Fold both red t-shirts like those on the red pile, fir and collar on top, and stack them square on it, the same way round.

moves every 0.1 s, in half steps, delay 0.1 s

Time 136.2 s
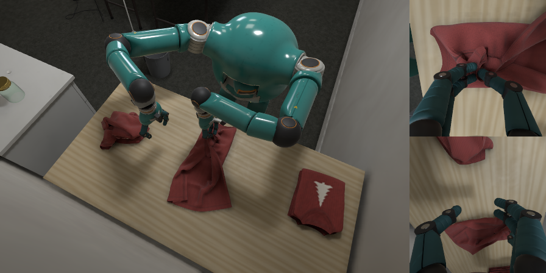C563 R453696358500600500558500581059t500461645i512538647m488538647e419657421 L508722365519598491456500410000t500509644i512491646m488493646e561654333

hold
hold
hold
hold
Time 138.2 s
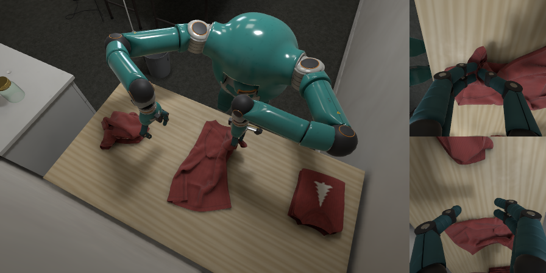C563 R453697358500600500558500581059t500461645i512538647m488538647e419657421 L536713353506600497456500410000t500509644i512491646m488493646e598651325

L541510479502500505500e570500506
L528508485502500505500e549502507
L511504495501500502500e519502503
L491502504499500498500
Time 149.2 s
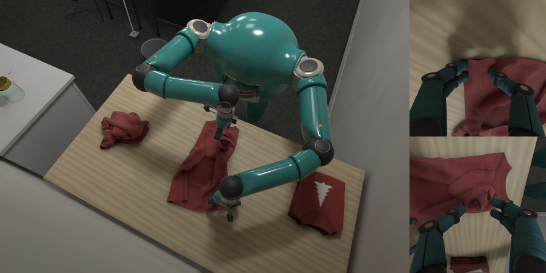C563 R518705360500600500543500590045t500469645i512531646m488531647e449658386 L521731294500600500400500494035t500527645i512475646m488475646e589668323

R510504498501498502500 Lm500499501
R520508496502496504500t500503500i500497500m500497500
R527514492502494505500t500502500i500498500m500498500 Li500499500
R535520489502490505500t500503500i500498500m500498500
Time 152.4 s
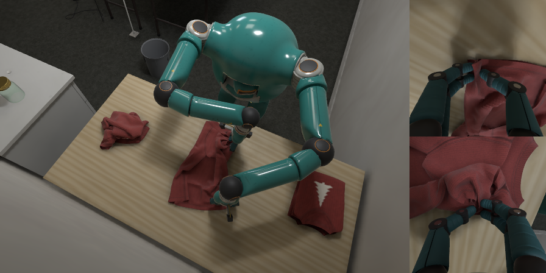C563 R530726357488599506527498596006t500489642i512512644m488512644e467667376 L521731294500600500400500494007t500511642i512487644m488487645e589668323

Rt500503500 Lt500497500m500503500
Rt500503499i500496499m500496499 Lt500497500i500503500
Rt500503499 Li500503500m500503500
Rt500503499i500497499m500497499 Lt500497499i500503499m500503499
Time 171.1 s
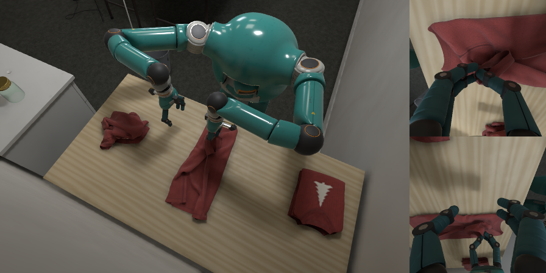C563 R469704378513599494543500590070t500456645i512543647m488543647e414663435 L511717361500600500455500411000t500505643i512493645m488493645e577654327

L510482493
L506488495
L504498498
hold
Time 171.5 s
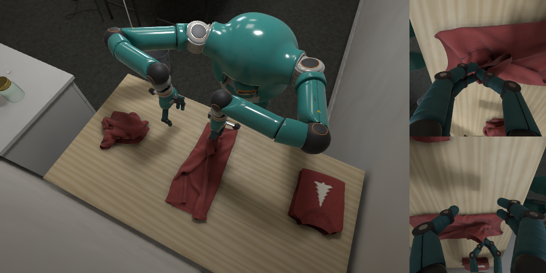C563 R469704378513599494543500590070t500456645i512543647m488543647e414662436 L514713360500600500454500411000t500505643i512493645m488493645e580652326

hold
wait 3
R502500499
R505500498 L504496498
R512500497 L507492497500502500500
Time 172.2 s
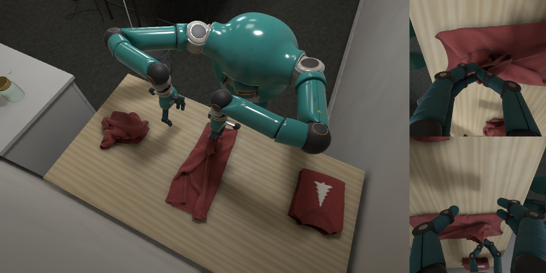C563 R470704378513599494543500590070t500456645i512543647m488543647e414662436 L514713360500600500454500411000t500505643i512493645m488493645e580651326

R522502495501500502500 L513488494
R533502492502500504500 L520482491500502500500
R543504489 L527478488500502500500
R552508488502500504500 L535476485500502500500
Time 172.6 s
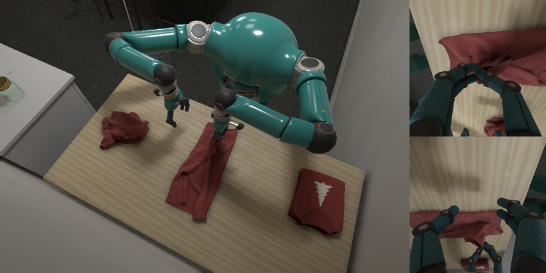C563 R475704376511599495544500590070t500456645i512543647m488543647e415663430 L517710359500600500453500412000t500505643i512493645m488493645e583650326

R553510487502500504500 L538480483500504500500
R553512485502500504500 L538484483
R550516484502500504500 L539488485499502498500
R548516485502500504500 L540490482499504498500
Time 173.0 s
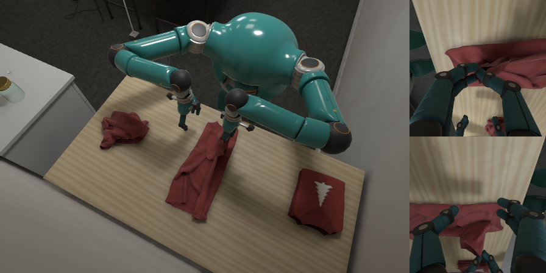C563 R487707373508600496543500590070t500456645i512543647m488543647e420665417 L525705355500600500451500413000t500505643i512493645m488493645e593649325

R544518487502500504500 L540494482t500494498
R543520488502500504500 L540498482500504500500
R542526486502500504500 L542504481500508500500m500506498
R544534485502500505500e534510454 L544512480500510500500
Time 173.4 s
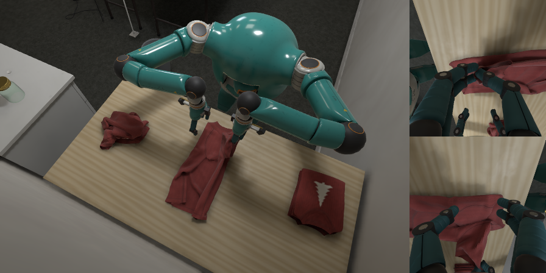C563 R497711370505600497544500590070t500456645i512543647m488543647e427667405 L535704351500600500448500415000t500505643i512493645m488492646e603649325

R539540485502500505500 L544518480500510500500
R536544486502500505500 L543522483500510500500e552504508
R525546491502500504500 L539522485500510500500t500494497e550504508
R515546495502500504500 L537524486500510500500
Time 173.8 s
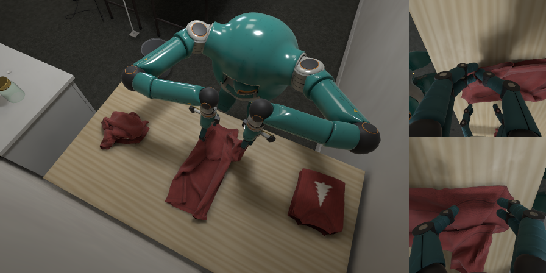C563 R505720367501600500544500590070t500456645i512543647m488543647e435670396 L544708348500600500441500419000t500505643i512493645m488492646e614651327

R506542499 L528522490500508500500
R502534499 L520518491500506500500
R500522500 L513512494499504498500
R500514500 L508508499
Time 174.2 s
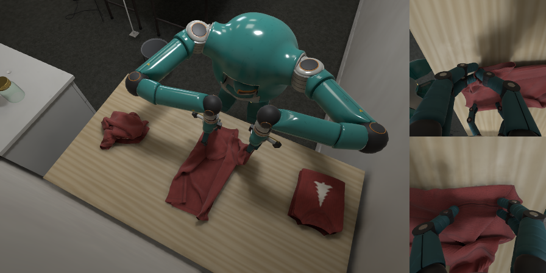C563 R506729367500600500544500590070t500456645i512543647m488543647e437675394 L550713345500600500437500423000t500505643i512493645m488492646e622653328

L504504498500502500500
hold
R500502500
L500500500
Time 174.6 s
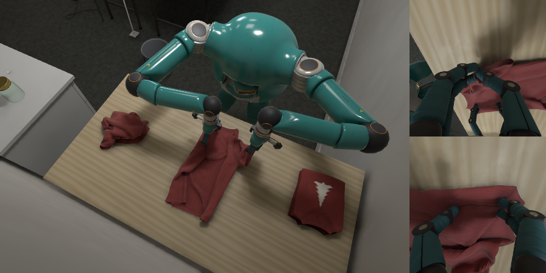C563 R506730367500600500544500590070t500456645i512543647m488543647e437676394 L551714345500600500436500423000t500505643i512493645m488492646e623653328

hold
hold
L504502498
L509504496501502502500
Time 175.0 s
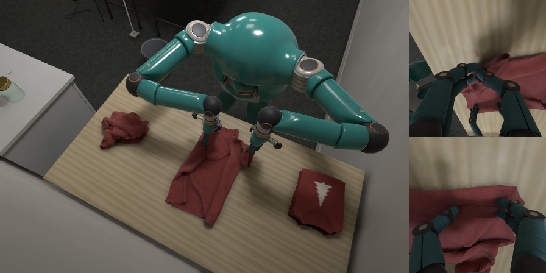C563 R506730367500600500544500590070t500456645i512543647m488543647e437676394 L551714345500600500436500423000t500505643i512493645m488492646e624653328

L516508493502504504500
L522512490502506505500
L528516490503506507500
L532518488503508507500
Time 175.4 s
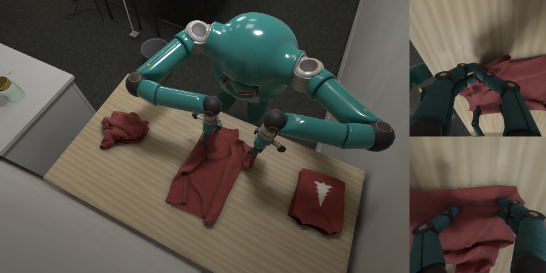C563 R506730367500600500544500590070t500456645i512543647m488543647e437676394 L556716343496600502433498426000t500505643i512493645m488492646e632655331

L534520487503508507500
L534520487503508507500
L535520489504510509500
L533522490504510509500
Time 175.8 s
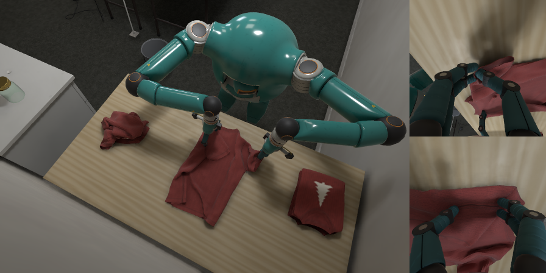C563 R506730367500600500544500590070t500456645i512543647m488543647e437676394 L562720341491600504429497430000t500505643i512493645m488493646e640656336

L533522490501508508500
L531522491501508506500
L527520492502506504500
L523516492502506504500
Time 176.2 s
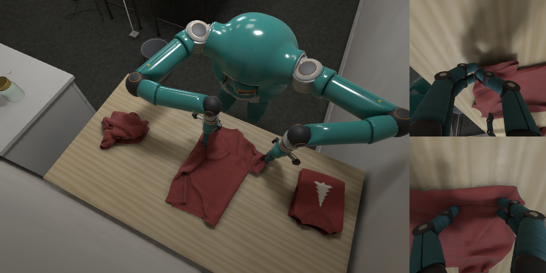C563 R506730367500600500544500590070t500456645i512543647m488543647e437676394 L569725339486599507425494435000t500505643i512493645m488493646e650656343

L517510495
L510506498
L504504498
hold
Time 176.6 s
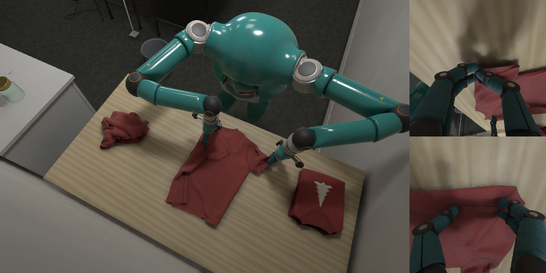C563 R506730367500600500544500590070t500456645i512543647m488543647e437676394 L572727338485599507423493436000t500505643i512493645m488493646e653655346

Rt500499500 L500500500
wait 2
L501500497500502500500
L500500496
L502500490499502498500
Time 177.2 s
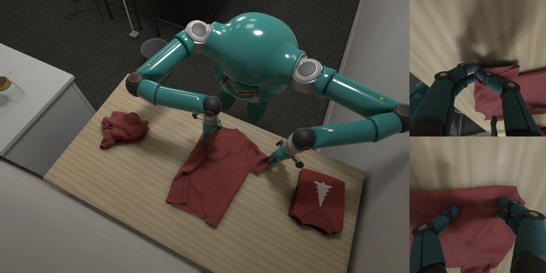C563 R506730367500600500544500590070t500456645i512543647m488543647e437676394 L572727338485599507423493437000t500505643i512493645m488493646e653655346

L503502488498502495500
L502502486496502495500
Rt500500501 L502500486496502495500
L505500487498502495500
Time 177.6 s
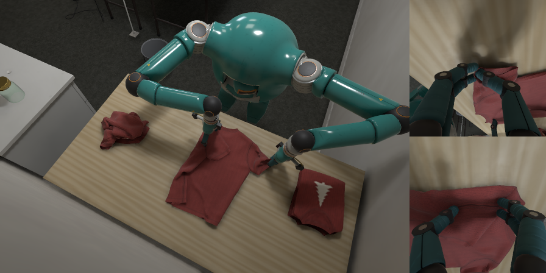C563 R506730367500600500544500590070t500456645i512543647m488543647e437676394 L573727335488599506422494438000t500505643i512493645m488493646e652656345

L505502487498502496500
L502502490
L502500495499502498500
L501500497
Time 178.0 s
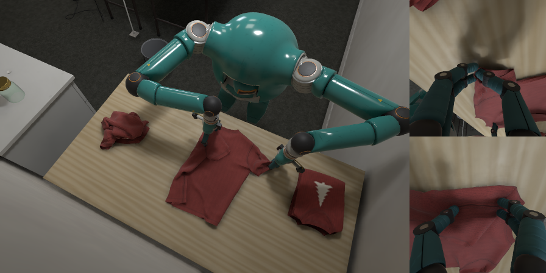C563 R506730367500600500544500590070t500456646i512543647m488543647e437676394 L574728333490599505421495439000t500505643i512493645m488493646e652656345

Rt500500499
hold
hold
hold
R500496500i500500501 L498494501500502500500
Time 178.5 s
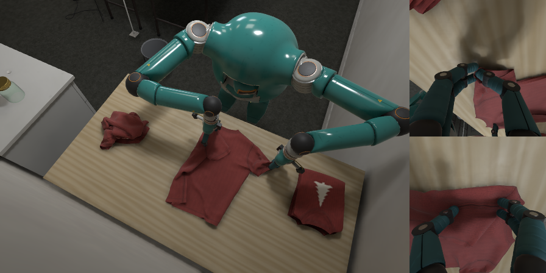C563 R506730367500600500544500590070t500456645i512543647m488543647e437676394 L574728333491599505421495439000t500505643i512493645m488493646e651656344

R500490500i500499501 L496488502497506499500
R498480501 L493476503497514499500
R498472501t500501500i500500499m500499500 L487466506497520497500
R496462502i500500499 L483460510497524497500
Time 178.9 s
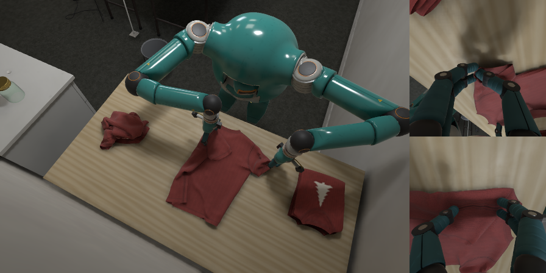C563 R506727367500600500544500590070t500456645i512542647m488543647e437675394 L573724333492600504416495446000t500505643i512493645m488493646e651656344

R496458502 L479456512497528497500e478488486
R495458502i500499500 L477454512497528497500e473486484
R493458503t500501500 L473454512496530495500e471490478
R484458509498500496500t500505500i500497500m500497500 L469458514498530496500i500505498e465492476
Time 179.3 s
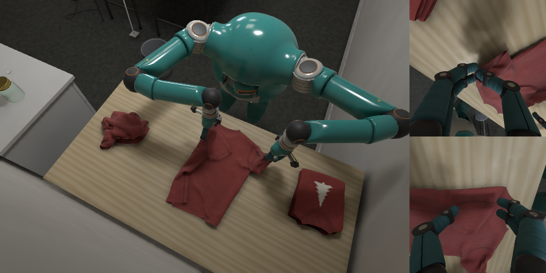C563 R505717368500600500544500590068t500457645i512542647m488542647e436669395 L567713336495600502406496467000t500505643i512493645m488493646e644653339

R475458513498500495500t500502500i500498500 L467458515498530496500
R465458520498500495500t500504500i500497500m500497500 L462458517497530497500
R457460526498500495500t500501500 L458460519498528496500
R451464528498500495500t500504500i500497500m500498500 L458464519498528496500
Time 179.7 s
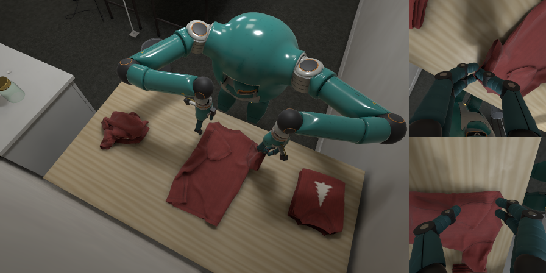C563 R499708371504600498544500590062t500460645i512540647m488540647e431665400 L560705339498600501401498486000t500505643i512493645m488493646e637652335

R449468527498500496500t500501500i500499500m500499500 L456468520497530499500
R451474528498500496500i500499500m500499500 L457474521497530499500
R455482527498500496500t500501500e465488564 L457480521499528498500
R454488525498500496500t500500501i500499500m500499500e468488567 L456486520497530499500
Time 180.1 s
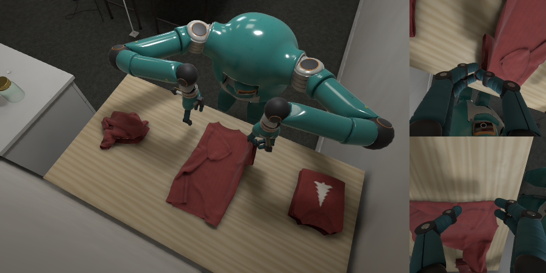C563 R488702377507600496544501590059t500462645i512538647m488539647e422662413 L551698343500600500400500509000t500505643i512494645m488493646e625650330

R452490526500500496500t500500501 L454488520496530500500
R452492526500500496500t500501500i500499500m500498500 L455490522496530502500
R455494527498500496500m500499500 L455492522496530502500e447488495
R459496525t500504499i500497500m500497500 L454494520496528502500
